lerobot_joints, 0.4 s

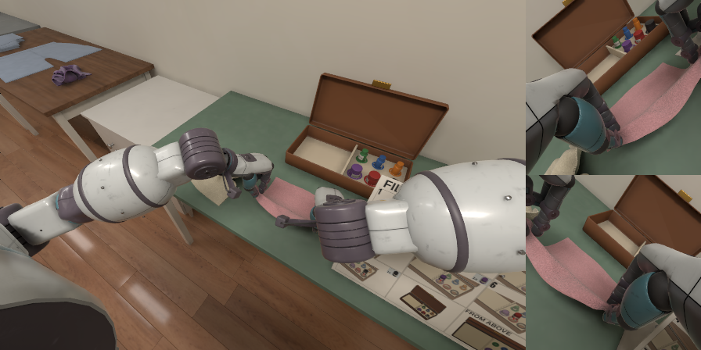R joints 114 31 -118 137 32 -85 114, 504 1 121, 5 0 -100, 100 6 5, 0, tips 21 45 155, 24 68 156, 9 56 79. L joints 37 55 -28 135 41 -71 28, 546 191 121, 5 -3 -100, -90 44 -6, 0, tips 21 -47 155, 24 -68 156, 9 -55 80. Torso joints 489. Base. Head 22 49. Camera 182 29 651, 61 25 -76, 38 -93 0
{"right_j1.pos": 113.5, "right_j2.pos": 30.7, "right_j3.pos": -117.8, "right_j4.pos": 137.2, "right_j5.pos": 32.3, "right_j6.pos": -85.3, "right_j7.pos": 114.0, "right_grip.pos": 0, "right_thumb_x.pos": 21.5, "right_thumb_y.pos": 45.3, "right_thumb_z.pos": 154.7, "right_index_x.pos": 24.5, "right_index_y.pos": 67.5, "right_index_z.pos": 155.8, "right_middle_x.pos": 8.6, "right_middle_y.pos": 56.0, "right_middle_z.pos": 78.6, "left_j1.pos": 36.9, "left_j2.pos": 55.2, "left_j3.pos": -28.3, "left_j4.pos": 135.1, "left_j5.pos": 40.5, "left_j6.pos": -70.6, "left_j7.pos": 28.2, "left_grip.pos": 0, "left_thumb_x.pos": 20.8, "left_thumb_y.pos": -46.7, "left_thumb_z.pos": 154.6, "left_index_x.pos": 24.4, "left_index_y.pos": -68.2, "left_index_z.pos": 156.0, "left_middle_x.pos": 8.9, "left_middle_y.pos": -54.9, "left_middle_z.pos": 79.6, "t1.pos": 489.1, "forward.pos": 0.0, "left.pos": 0.0, "turn_left.pos": 0.0, "pan.pos": 22.1, "tilt.pos": 49.2}

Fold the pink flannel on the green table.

{"right_j1.pos": 120.7, "right_j2.pos": 29.1, "right_j3.pos": -109.6, "right_j4.pos": 139.3, "right_j5.pos": 45.4, "right_j6.pos": -88.3, "right_j7.pos": 112.8, "right_grip.pos": 0, "right_thumb_x.pos": 22.6, "right_thumb_y.pos": 65.6, "right_thumb_z.pos": 148.0, "right_index_x.pos": 27.8, "right_index_y.pos": 47.7, "right_index_z.pos": 148.3, "right_middle_x.pos": 8.6, "right_middle_y.pos": 56.1, "right_middle_z.pos": 78.4, "left_j1.pos": 42.6, "left_j2.pos": 60.3, "left_j3.pos": -21.9, "left_j4.pos": 138.8, "left_j5.pos": 51.6, "left_j6.pos": -76.5, "left_j7.pos": 31.1, "left_grip.pos": 0, "left_thumb_x.pos": 23.0, "left_thumb_y.pos": -66.2, "left_thumb_z.pos": 148.5, "left_index_x.pos": 27.6, "left_index_y.pos": -48.2, "left_index_z.pos": 148.8, "left_middle_x.pos": 9.0, "left_middle_y.pos": -55.4, "left_middle_z.pos": 78.6, "t1.pos": 488.8, "forward.pos": 0.0, "left.pos": 0.0, "turn_left.pos": 0.0, "pan.pos": 22.1, "tilt.pos": 49.2}
